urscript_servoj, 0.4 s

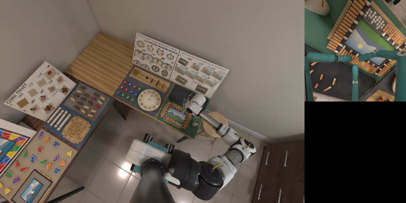R joints 48 41 -79 114 57 -79 -21, 458 -88 32, -1 15 -99, -2 99 15, 18, tips 0 -15 168, 14 8 167, -13 8 168. Torso joints 485. Camera 28 14 1178, 33 15 -93, 39 -92 0
servoj([0.8293, 0.7163, -1.3701, 1.9895, 1.0008, -1.3779, -0.3639])
rq_move(228)
set_thumb([0.000, -0.015, 0.168])
set_index([0.014, 0.008, 0.167])
set_middle([-0.013, 0.008, 0.168])
set_torso([0.485])

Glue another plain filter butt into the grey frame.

servoj([0.9705, 0.5832, -1.4033, 1.6130, 1.0792, -1.4006, -0.6614])
rq_move(227)
set_thumb([0.000, -0.016, 0.168])
set_index([0.013, 0.008, 0.168])
